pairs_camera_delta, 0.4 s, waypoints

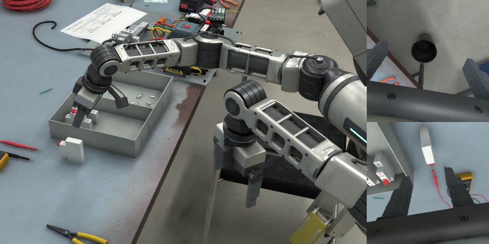R -269 -14 1446, -40 64 66, -28 60 -75, 48. L 104 122 1114, -4 78 63, 48 56 -67, 110. Camera 1825, 4 -78 -63

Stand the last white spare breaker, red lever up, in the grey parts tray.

R: position x=-7 y=+49 z=+37 rotation rx=+0.1 ry=-0.1 rz=-0.2 | L: position x=+0 y=+0 z=+0
